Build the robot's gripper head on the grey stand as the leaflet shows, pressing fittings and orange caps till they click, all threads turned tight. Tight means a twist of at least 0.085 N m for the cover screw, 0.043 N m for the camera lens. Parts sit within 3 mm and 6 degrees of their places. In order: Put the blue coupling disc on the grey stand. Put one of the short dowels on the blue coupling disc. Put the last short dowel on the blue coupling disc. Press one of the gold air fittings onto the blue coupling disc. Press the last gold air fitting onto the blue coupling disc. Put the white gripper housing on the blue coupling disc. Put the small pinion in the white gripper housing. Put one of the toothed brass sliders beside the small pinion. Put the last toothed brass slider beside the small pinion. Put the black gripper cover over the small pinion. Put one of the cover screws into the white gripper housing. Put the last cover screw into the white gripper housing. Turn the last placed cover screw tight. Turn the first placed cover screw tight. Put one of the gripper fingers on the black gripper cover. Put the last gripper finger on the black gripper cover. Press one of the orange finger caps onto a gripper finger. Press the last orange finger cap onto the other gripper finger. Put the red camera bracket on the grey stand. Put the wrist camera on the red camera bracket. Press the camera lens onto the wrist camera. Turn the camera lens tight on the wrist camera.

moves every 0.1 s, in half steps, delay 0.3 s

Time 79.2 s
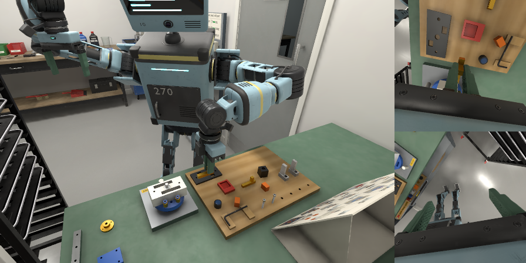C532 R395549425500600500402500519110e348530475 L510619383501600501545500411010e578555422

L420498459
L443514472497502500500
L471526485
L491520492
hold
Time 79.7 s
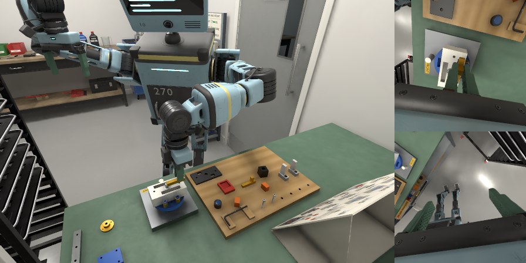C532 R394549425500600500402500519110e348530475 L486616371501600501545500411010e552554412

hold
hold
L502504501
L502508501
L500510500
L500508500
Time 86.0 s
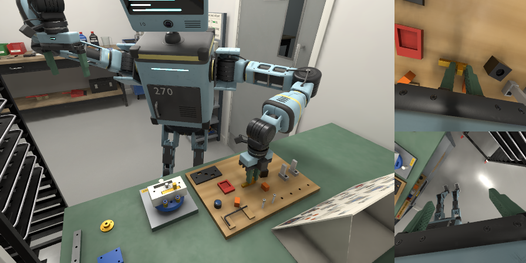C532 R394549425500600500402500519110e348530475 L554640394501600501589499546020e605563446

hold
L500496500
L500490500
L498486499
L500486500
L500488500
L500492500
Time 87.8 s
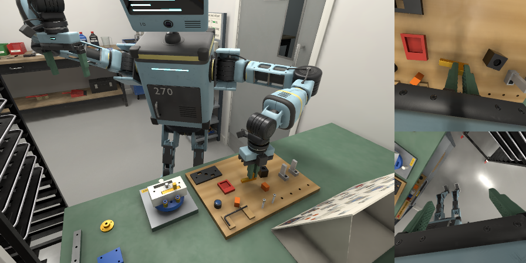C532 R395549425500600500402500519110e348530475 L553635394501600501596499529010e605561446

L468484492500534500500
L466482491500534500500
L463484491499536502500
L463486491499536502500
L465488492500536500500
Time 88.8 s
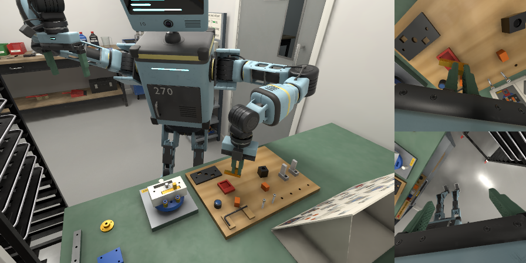C532 R395549425500600500402500519110e348530475 L536626389500600500592500461010e596557435

L463490491500534500500
L462490490500536500500
L463490491500536500500
L463490491499536502500
L463490491499534502500
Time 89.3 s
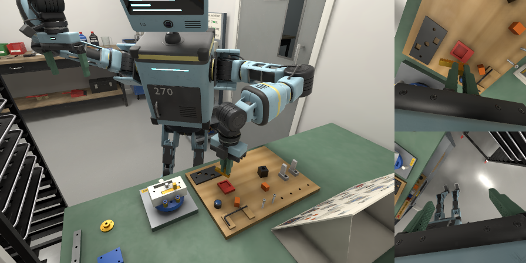C532 R395549425500600500402500519110e348530475 L527623387501600500576500435010e589556429

L462490493500534500500
L465490492500536500500e468488482
L465490492500536500500
L463488491500536500500
L463488491500536500500
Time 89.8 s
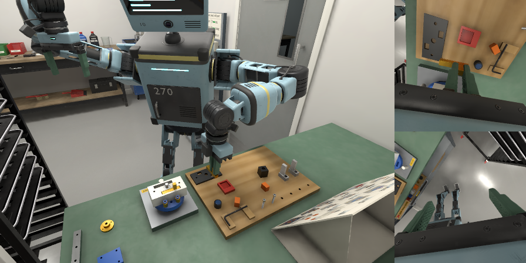C532 R395549425500600500402500519110e348530475 L516620384500600500547500412010e581555424

L463488491498534499500
L463490491497534500500
L463490491499536502500
L463490491500536500500
L463490491500534500500
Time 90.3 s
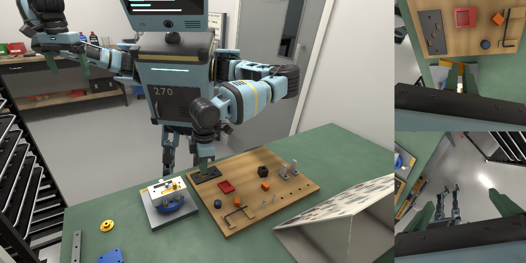C532 R395549425500600500402500519110e348530475 L507618382500600500518500402010e572553419

L463490491500534500500
L463490491500536500500
L463490491500536500500
L463490491500536500500
L463490491498536499500
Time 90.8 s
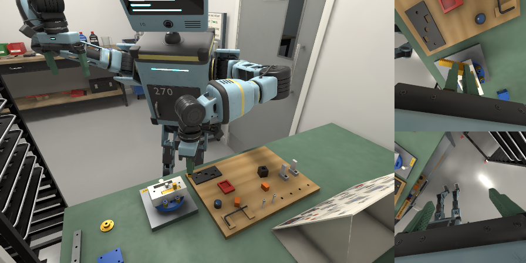C532 R394549425500600500402500519110e348530475 L496615379500600500481500402010e563553415

L463492491498534499500
L462492493500534500500
L462494493500536500500
L463494491500536500500e461494494
L462496490500534500500
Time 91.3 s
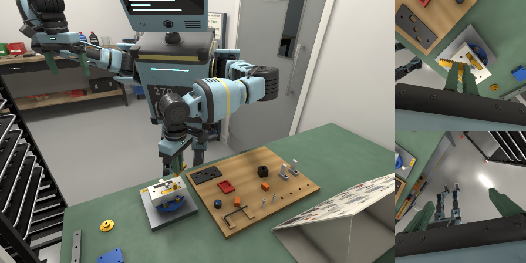C532 R394549425500600500402500519110e348530475 L486612376501600500449500414010e553553413

L463500491497534500500
L468504492497536500500
L474512494500536500500
L481520495500534500500
L490532497500520500500
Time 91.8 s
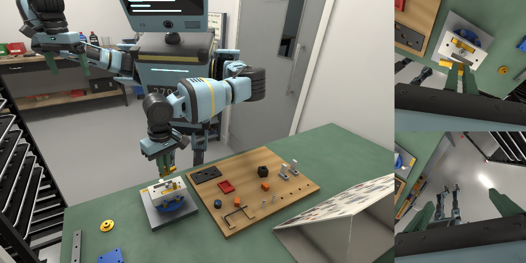C532 R394549425500600500402500519110e348530475 L476611374501600500423500436010e543553411

L497538497500506500500
L500524500
hold
hold
hold
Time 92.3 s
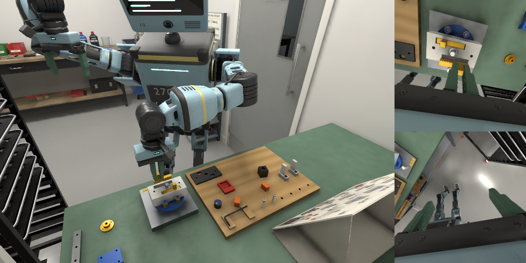C532 R394549425500600500402500519110e348530475 L471618372501600500410500456010e538557410

L500504500
L498510499
L498510499
L500508500
L500506500
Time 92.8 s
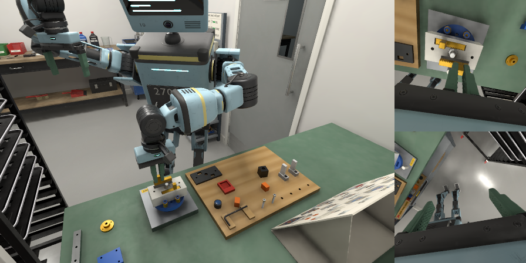C532 R394549425500600500402500519110e348530475 L471619373501600500410500455010e538558410

L500508500
L500508500
L502510501
L502510501
L500510500
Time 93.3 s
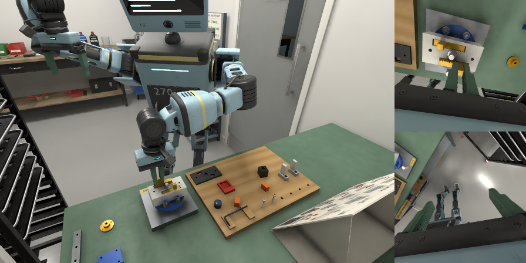C532 R395549425500600500402500519110e348530475 L471622372501600500411500455010e537559410

L500508500
L500506500500502500500
hold
hold
L500502500500500500510
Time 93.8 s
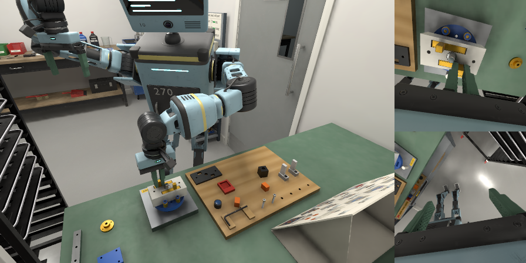C532 R394549425500600500402500519110e348530475 L471625373501600500410500456010e537560410

L500502500500500500507
hold
hold
L500496500
L500474500
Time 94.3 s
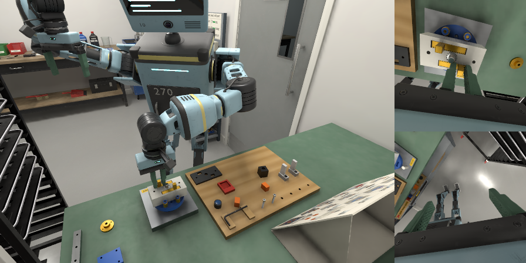C532 R394549425500600500402500519110e348530475 L471625373501600500410501456017e537561410

L500452500500498500500
L508446506500488500500
L516454513500478500540
L525474520500472500540
L534494525500468500540
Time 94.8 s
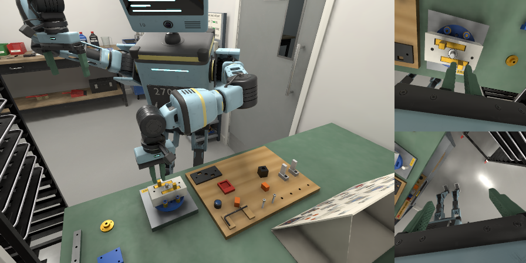C532 R394549425500600500402500519110e348530475 L471618373501600500411500454017e538558410

L537508527502466501500
L536512529502466501500e543494507
L536514529501466498500
L534514528501466498500
L533518526502466501500
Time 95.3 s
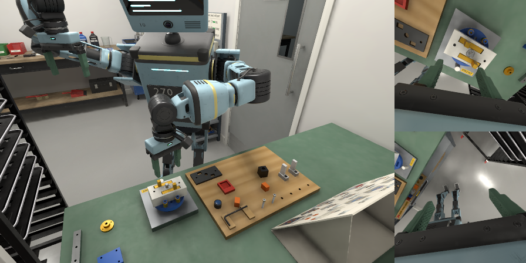C532 R395549425500600500402500519110e348530475 L479614379500600499428500431067e547554411

L536518526502466501500
L536518526500466500500
L533518526500466500500
L533518526501468498500
L536518526501468498500
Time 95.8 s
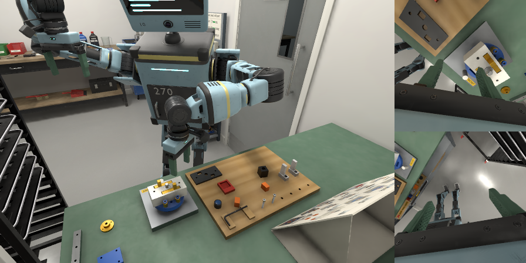C532 R394549425500600500402500519110e348530475 L488618386500600500451500413067e559554414

L534518528500466500500
L533520526502466501500
L533520526502466501500
L534520525500466500500e532502515
L532522524501466498500e527502514
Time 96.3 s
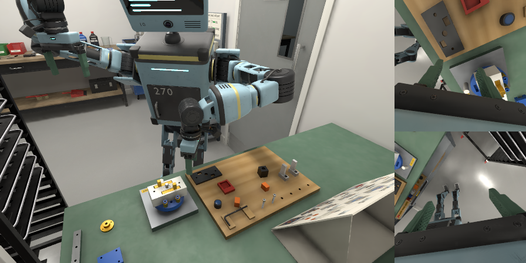C532 R394549425500600500402500519110e348530475 L498624394501600500485500401067e569556417

L530524524501466498500e526508513
L528526523500466500500e526512513
L526526521500466500500e526512513
L520526516500466500500e518512509
L514526511500468500500
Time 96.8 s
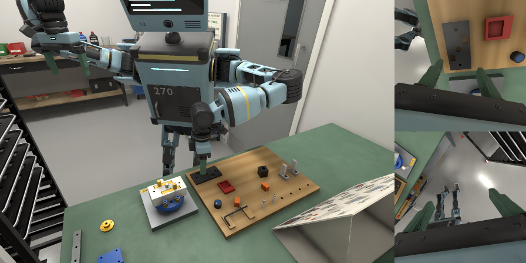C532 R394549425500600500402500519110e348530475 L507630401501600500517500402067e577558421

L508528506501476498500
L502528501500484500500
L500518500
hold
L500500500500500500500
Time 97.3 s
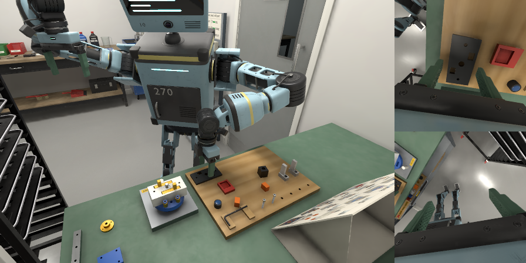C532 R395549425500600500402500519110e348530475 L511638404501600500544500410067e582561423

hold
L501502498
L501508496
L501514493
L499518494
L500518500
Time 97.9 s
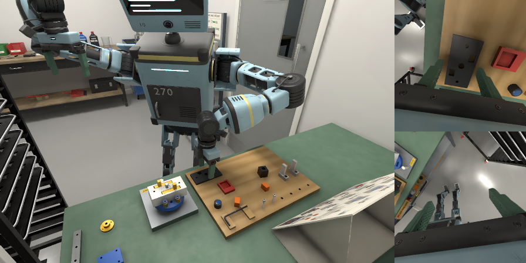C532 R394549425500600500402500519110e348530475 L511640404501600500546500411067e582563423

L500514500
L500508500
hold
hold
L500500500500500500460
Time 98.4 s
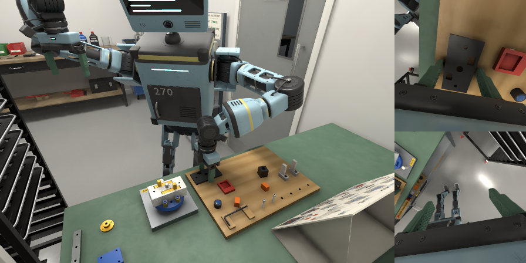C532 R394549425500600500402500519110e348530475 L511643403501600500546500411067e581565423

L500500500500500500460
L500500500500500500460
L500500500500500500490
L500498500500500500490
L500494500500500500490
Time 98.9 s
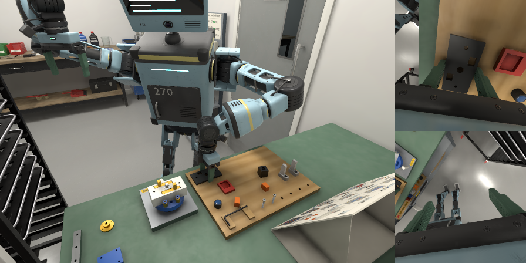C532 R395549425500600500402500519110e348530475 L511644403501600500546500411058e581565423

L500490500
L500486500
L500486500
L500488500
L500492500
hold
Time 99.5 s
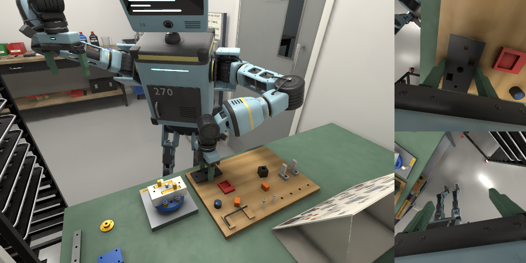C532 R395549425500600500402500519110e348530475 L511642403501600500546500411058e581564423

L500498500
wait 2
L500474500
L495448496e503470503
L478432480e483462492
L459428462
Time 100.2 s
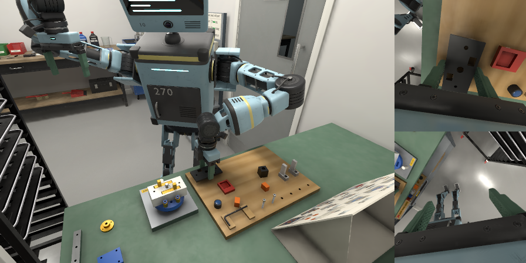C532 R394549425500600500402500519110e348530475 L511640403501600500546500411058e581564423

L445434448
L435442440500502500500
L432448438
L432450435
L430456434
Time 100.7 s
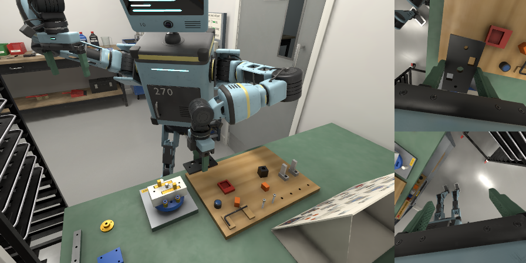C532 R395549425500600500402500519110e348530475 L503623396501600501546500411058e575555420

L432464435499502502500
L437488441
L449512451e431506490
L473534473
L492540491
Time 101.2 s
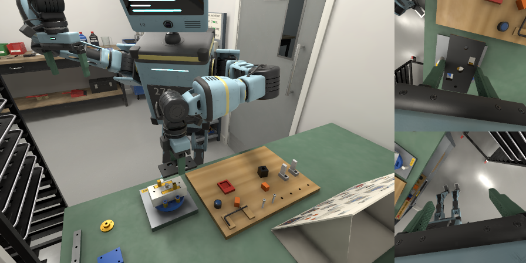C532 R394549425500600500402500519110e348530475 L485611378501600501544501410058e552552413

L501528498
hold
L502500501
hold
hold
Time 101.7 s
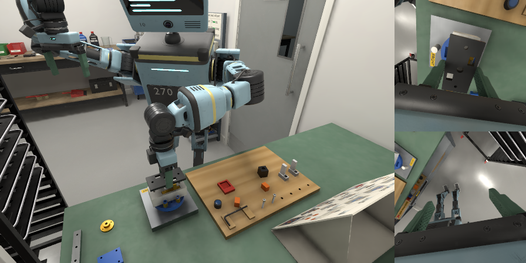C532 R394549425500600500402500519110e348530475 L478617371500600501544501410058e543555411

L500504500
L500510500500500497500
L500510500
L500506500
L500506500
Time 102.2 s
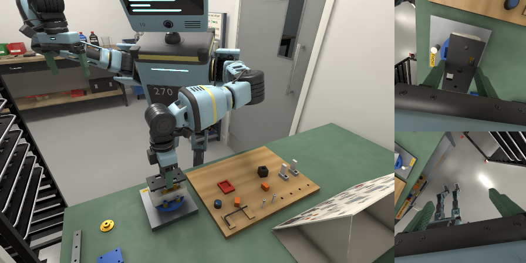C532 R394549425500600500402500519110e348530475 L478617371500600501544500410058e543555411

L500508500
L500510500
L500510500
L500508500
L500506500
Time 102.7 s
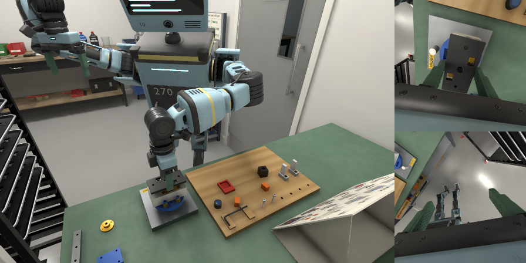C532 R395549425500600500402500519110e348530475 L478620371501600500544500410058e542556411

hold
hold
hold
L499510502
L499518502
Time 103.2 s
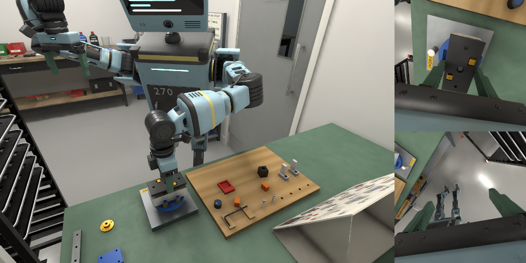C532 R395549425500600500402500519110e348530475 L478622371501600500544500410058e542557411

L500516500
L500510500
hold
hold
hold
